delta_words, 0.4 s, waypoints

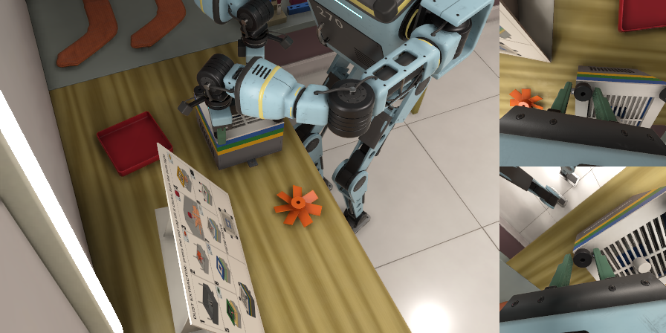R 16 1099 1115, 0 100 0, 0 0 -100, 40. L -74 1098 905, -1 100 1, -21 -1 98, 40. Base. Camera 1240, 0 81 59, 100 0 0

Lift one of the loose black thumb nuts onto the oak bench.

R right 0 tipaway 1 ccw 19 close 40 L right 0 ccw 19 close 40 B500500500
